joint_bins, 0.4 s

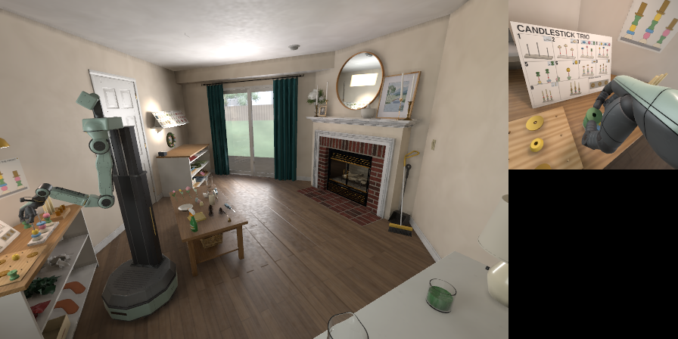R joints 49 1 123 -18 -87 54, 375 -401 181, 33 -6 -94, -21 -98 -1, 16, tips 22 32 129, 24 80 130, 8 54 76, -13 52 67. Torso joints 685. Base. Camera 1353 1292 853, -94 -16 -29, -15 99 -4

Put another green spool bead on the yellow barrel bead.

159 136 131 142 124 107 1 128 128 128 128 128 128 128 128 128 128 128 128 128 128 128 128
